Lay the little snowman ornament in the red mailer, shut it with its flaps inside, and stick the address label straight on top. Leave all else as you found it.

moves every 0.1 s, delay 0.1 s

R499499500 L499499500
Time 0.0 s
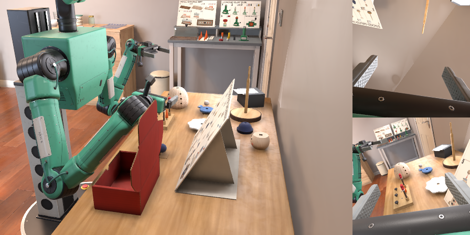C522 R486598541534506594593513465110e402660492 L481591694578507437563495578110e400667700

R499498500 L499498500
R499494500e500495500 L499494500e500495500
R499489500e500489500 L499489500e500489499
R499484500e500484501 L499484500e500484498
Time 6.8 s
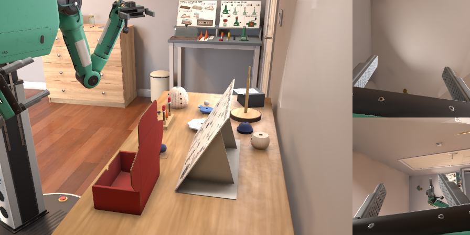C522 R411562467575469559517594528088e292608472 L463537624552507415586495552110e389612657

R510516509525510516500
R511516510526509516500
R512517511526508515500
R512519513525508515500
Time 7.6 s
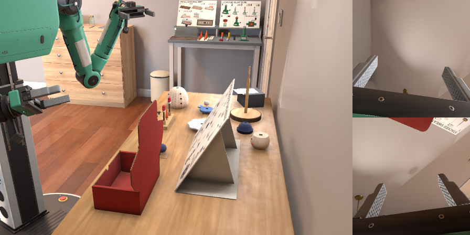C522 R422577478597482518494552585088e278603471 L463537624552507415586495552110e389612657

R510515513517504510500
R511518515517504512500
R514522520518504514500
R518525525520504515500
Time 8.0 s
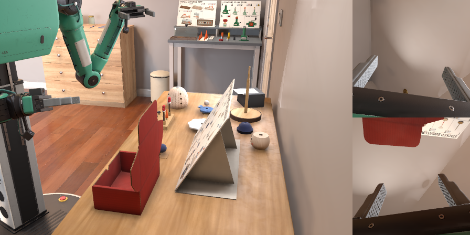C522 R427585484600495508493527596088e285589447 L463537624552507415586495552110e389612657

R522529532521504517500
R525532538521504520500e552511501
R528535542519503521500e559514507
R529536545516503522500e562516515
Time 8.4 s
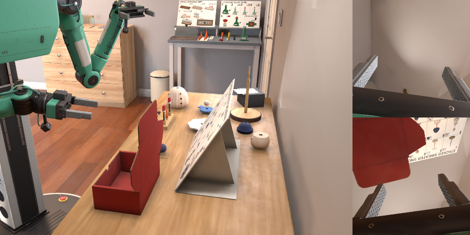C522 R438598499598520504497494600088e304592445 L463537624552507415586495552110e389612657

R529536546511504523500e565516522
R529534546507504524500e567512528
R528535546502504525500e569509535
R527534544498504525500e568505541
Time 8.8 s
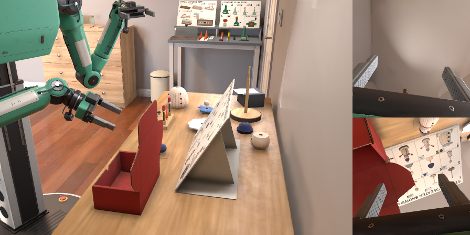C522 R451615519585552504508480598088e331599455 L463537624552507415586495552110e389612657

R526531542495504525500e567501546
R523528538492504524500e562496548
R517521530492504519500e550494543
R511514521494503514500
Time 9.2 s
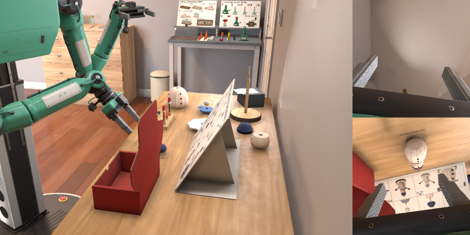C522 R462629537561579493518494598088e360599474 L463537624552507415586495552110e388612657

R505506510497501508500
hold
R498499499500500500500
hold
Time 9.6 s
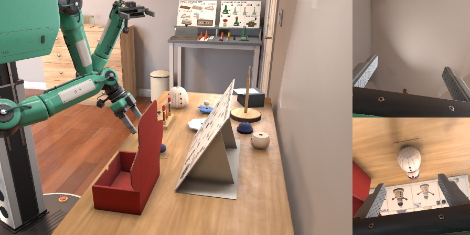C522 R464631541553584489520500598088e369598483 L463537624552507415586495552110e389612657

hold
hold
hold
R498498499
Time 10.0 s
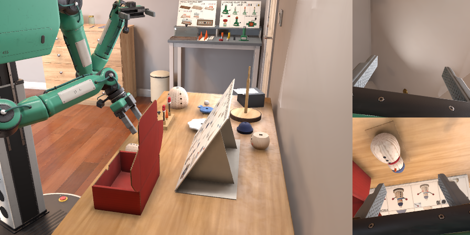C522 R464632541553584489520500598088e369598483 L463537624552507415586495552110e389612657

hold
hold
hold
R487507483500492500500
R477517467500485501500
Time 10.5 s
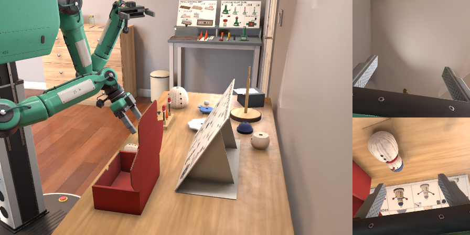C522 R464631541553584489520500598088e369598483 L463537624552507415586495552110e389612657

R482527472500488500500
R493534488501495500500e486503491
R499533498e495504502
R502526501
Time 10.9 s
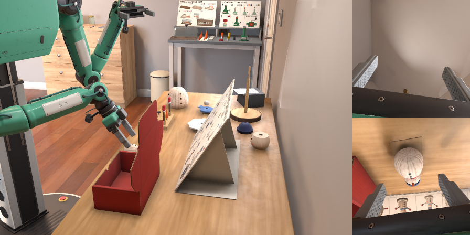C522 R458643531554584498505500600088e359599472 L462536623552507415586495552110e389612657

R501523500
R500520499
R499511499
hold
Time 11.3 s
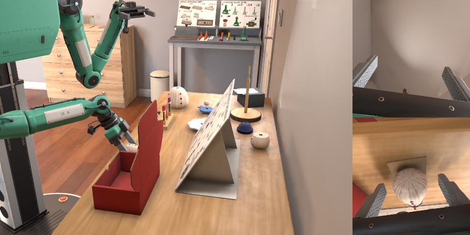C522 R459654532554584498505500600088e357601474 L463537624552507415586495552110e389612657

hold
R499499499499499500460
R499499499500499500460
R499499499500500500460
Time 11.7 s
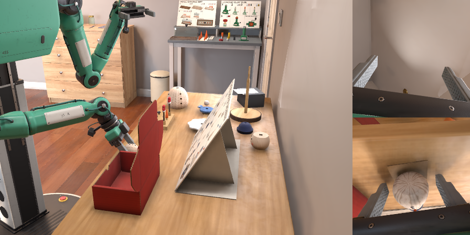C522 R459654532554584498504500600069e357601474 L463537624552507415586495552110e389612657

R499499500500501500460
R499499500500500500490
R499499500500500500490
R499498500500500500490
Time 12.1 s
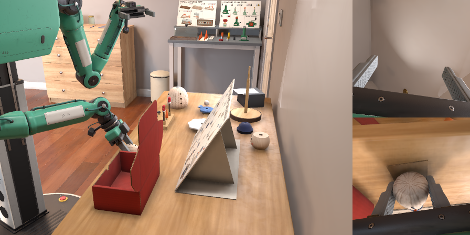C522 R459654532554584498504500600050e357601474 L463537624552507415586495552110e389612657

R499489500
R499478500
R499466500e507491491
R499457498500499499500
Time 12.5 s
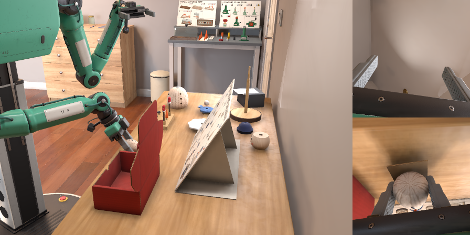C522 R459648532553585498504500600050e358600474 L463537624552507415586495552110e389612657

R499451491500494500500
R498451482500488500500
R497466470500479501500
R496480459500471501500
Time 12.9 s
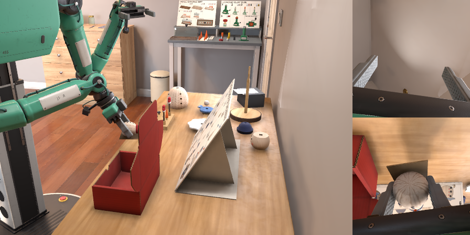C522 R459628526554584505491500600050e360594465 L463537624552507415586495552110e388612657

R496491454501468500500
R497496453501468500500
R498498452500467500500
R499499452500467501500
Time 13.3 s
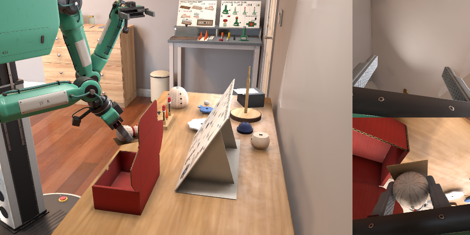C522 R458625507545584529446500584050e354580444 L463537624552507415586495552110e388612657

R499500452500468501500
R500500452500468500500
R500499454501469500500
R499499459501472500500
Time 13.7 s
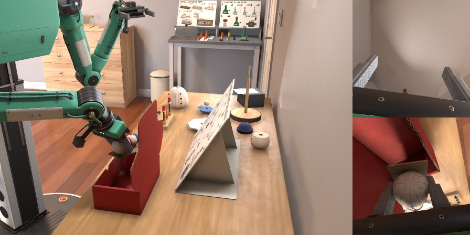C522 R458626486526584548413499549050e354569436 L463537624552507415586495552110e388612657

R499499467500477500500
R499500477499484500500
R499499487499491499500
hold
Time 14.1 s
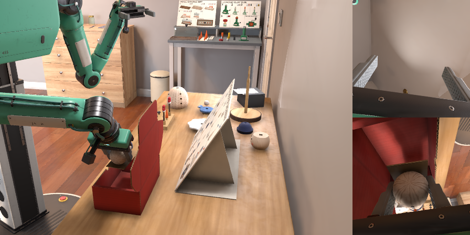C522 R459626473511584554402499520050e360565438 L463537624552507415586495552110e388612657

hold
hold
hold
R507516505
R514532510
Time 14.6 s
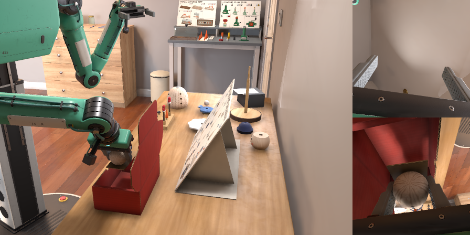C522 R458626472510584554402500519050e361565438 L463537624552507415586495552110e388612657

R510540509
R503539503e512512517
R499537500
R499530499
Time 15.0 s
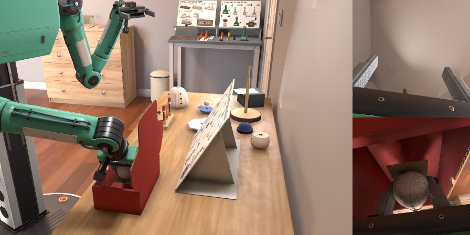C522 R463642476510583554402499519050e367571446 L463537624552507415586495552110e388612657

R498523500
R499515500499500500518
R499507500
hold
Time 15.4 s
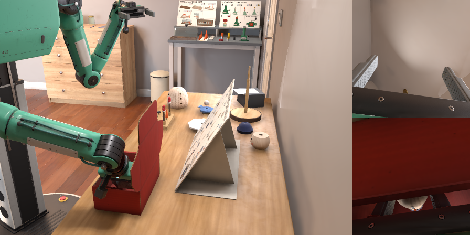C522 R462653476510584554402500519054e369575452 L463537624552507415586495552110e388612657

hold
hold
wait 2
L498497498499501500500
L499495495497503500500
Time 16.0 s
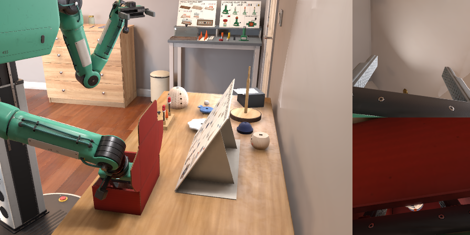C522 R462654476510584553402500519068e369575452 L463537624552507415586495552110e388612657

L499492491494505500500e505501499
L499489487492507500500e505501499
L500486485490508500500e507500498
L500483483487510500500e510501497
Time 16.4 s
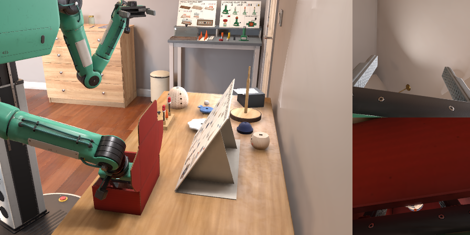C522 R462654476510584553402500519068e369575452 L463534620546500411589499546110e390612657

L499480481484512501500e512501496
L500477480482514503500e513500495
L500475480481516504500e515499495
L501474481480517506500e516499494
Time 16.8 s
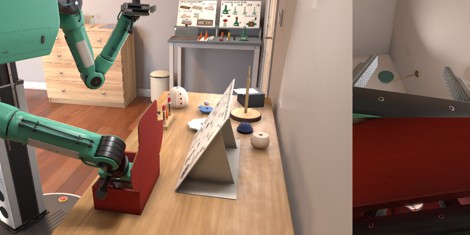C522 R462653476510584553402500519068e369575452 L464525612529479407596510528110e395612655

L504473481478518509500e517500493
L507473481476519512500e517499493
L510474481476520515500e519499493
L515475481477521517500e520498492
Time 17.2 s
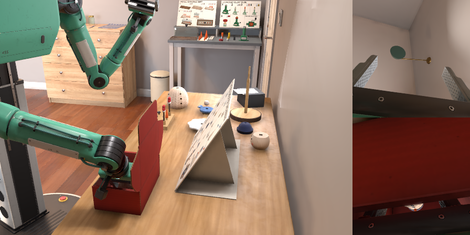C522 R462654476510584553402500519068e369575452 L466514603509451413596527495110e402612653

L521479480478522521500e521497491
L528485476479523525500e521497491
L533492470481523528500e521497492
L537499463484523531500e521496492
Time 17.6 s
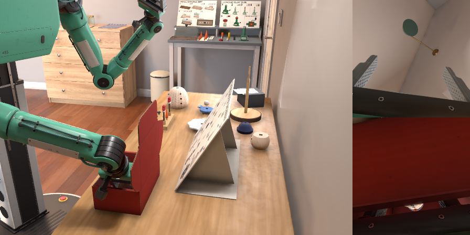C522 R462654476510584553402500519068e369575452 L477506594502426433575545452110e411611649

L541509454488523535500e521495492
L542520445492523537500e520494492
L541532435495523539500e521493492
L540546425500521543500e522492491
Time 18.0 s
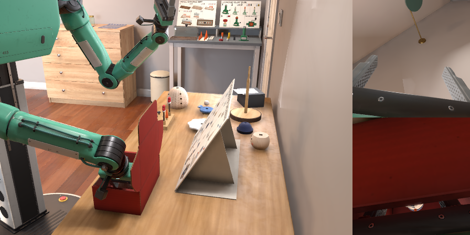C522 R462653476510584553402500519068e369575451 L495509574521419445525558423110e420609646

L536561416506519546500e523492490
L527575412511517547500
L514589412516516546500
L497600416522516545500e526487489
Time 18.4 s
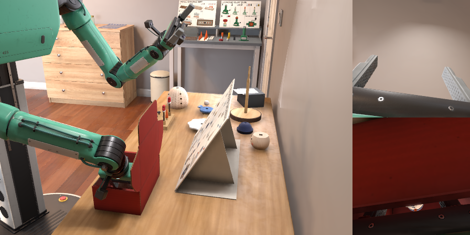C522 R462654476510584553402500519068e369575451 L511535539550446432461557427110e430606640

L479609424527516543500e525487488
L464612438530516540500e524486488
L459604458531513534500e523486488
L464583478531511527500e522486486
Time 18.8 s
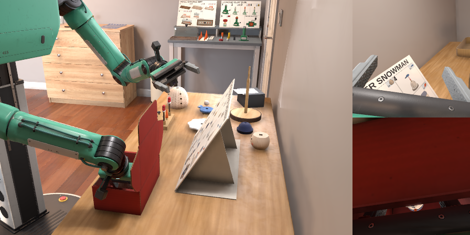C522 R462654475510584553402500519068e369575451 L504581505546508412416536459110e439601635

L477554493528508518500e520488483
L490529500525507512500e518489480
L497512504522506508500e516490478
R499499500 L499502506519506506500e514490478
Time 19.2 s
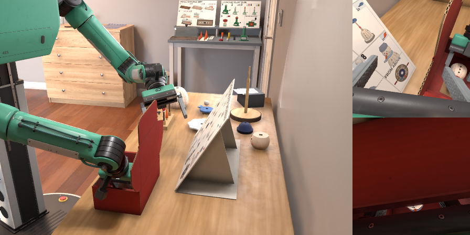C522 R462654476510584553402500519068e369575451 L494608500526555421404520483110e446597628

L498498507517507505500e511491478
L497495508516507505500e510491479
L495494508514507505500e510491480
L494493508512507505500e509492482
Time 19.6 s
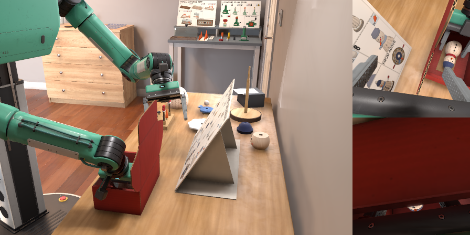C522 R462654475510584553402500519068e369575451 L493608502513576436401514497110e451593620

L493492509511508505500e507492484
L493491509510507504500e506492485
L494492508509506503500e506493486
L494493507507506503500e505494488
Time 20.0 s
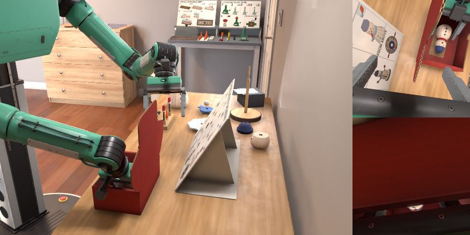C522 R462654475510584553402500519068e369575451 L491605506501586449401507510110e454590614

L495492506505505503500e504495490
L495494505504504502500e504496492
L496496504504503502500e503497493
L498497502
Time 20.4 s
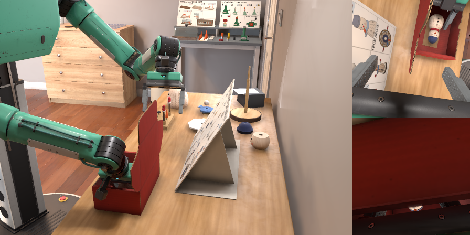C522 R462654475510584554402500519068e369575451 L489603509493590457402501518110e456588611

hold
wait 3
L498498501
hold
hold
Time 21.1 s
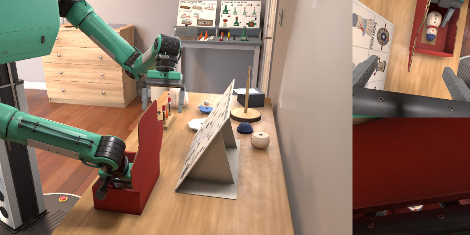C522 R462654475510584553402500519068e369575451 L488602509492591459402500519110e456588610

hold
R499490501 L499501501500500500460
R499479501 L499503502500500499460
R499468500 L499502501500500499460
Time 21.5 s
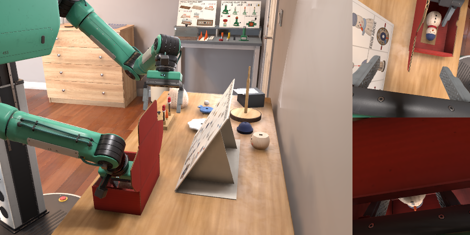C522 R462651476510584553402500519068e369575451 L488603509492591459402500519091e456588610

R499460500e497484485 L498500500500500500470
R498454495e497480483
R497452489499500500482e496479483 L499499501
R494454476498500501500e495478483
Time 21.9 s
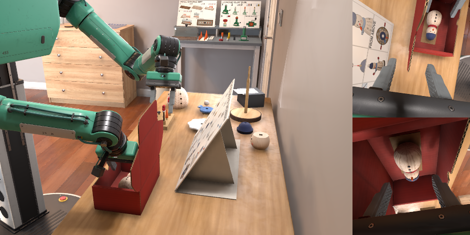C522 R462633474510584553402500519065e366568443 L488603509492591459402500519050e456588611

R491457464497500501500e495476483
R490460456496500501500
R490462452495500501500
R492464451495500502500
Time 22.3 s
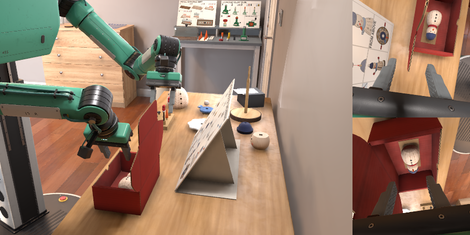C522 R459615457509587548402500519050e361558435 L488603509492591459402500519050e456588611

R498466454495500501500
R515476463496500501500
R532487474497500501500
R537496487
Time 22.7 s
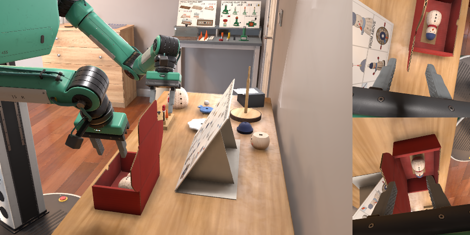C522 R463604438508590543402499519050e364548433 L488603509492591459402500519050e456588611

R529500496
R514501500
hold
R498499501
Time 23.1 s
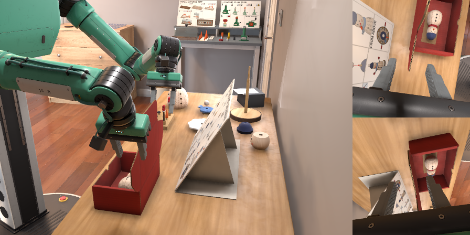C522 R473604436507590542402499519050e381544444 L488603510492591459402500519050e456588611

hold
L500499500
hold
R499499502
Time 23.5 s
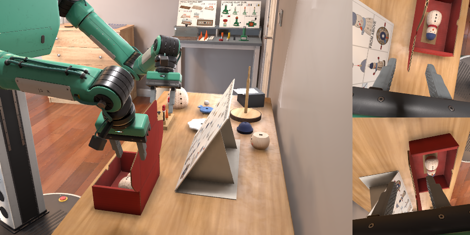C522 R473604436508591542402499519050e381544444 L488603509492591459402500519050e456588611

R498499503 L500499501
hold
hold
hold
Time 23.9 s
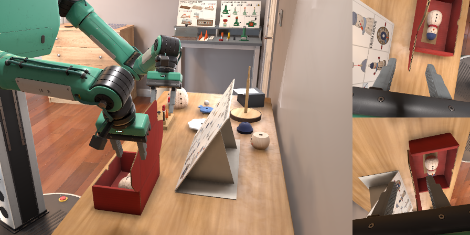C522 R473604436508591542402499519050e381544443 L488603510492591459402500519050e456588611

R499508507 L497507492
R500516513501500500480 L495514485500501500480
R501520513 L495518485
R500517510 L497516489
